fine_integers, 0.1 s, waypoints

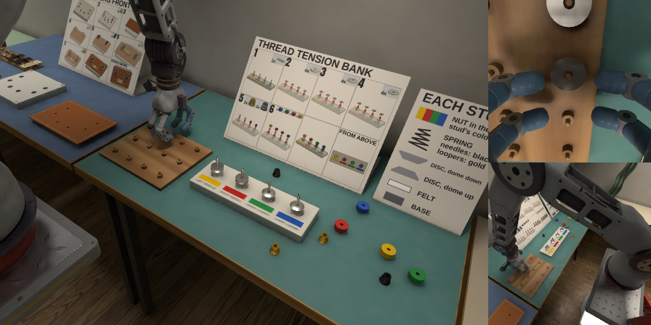R 706 159 26, -1 0 -100, 100 1 -1, 39, tips 18 -27 131, 18 28 131, -18 27 131, -18 -27 130. Base. Camera 120 -429 575, 68 40 -62, 55 -84 6
70635,15870,2585,-22052,-22285,87,3944,1842,-2747,13081,1842,2796,13059,-1842,2709,13061,-1842,-2737,13037,0,0,0

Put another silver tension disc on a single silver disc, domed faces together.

70664,15892,1974,-22048,-22287,-28,3976,1842,-2785,13046,1842,2808,13055,-1842,2719,13052,-1842,-2746,13028,3,-52,-1
